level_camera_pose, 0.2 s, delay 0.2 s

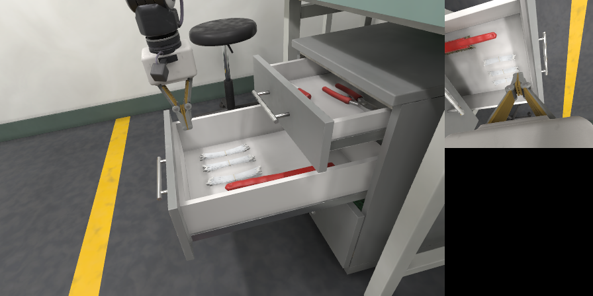R -123 307 537, 2 100 7, -98 3 -20, 0. Camera 510, -7 59 80, 99 12 0
R469577384502600507402503480000

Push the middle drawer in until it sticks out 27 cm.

R439578378500600507402501480000
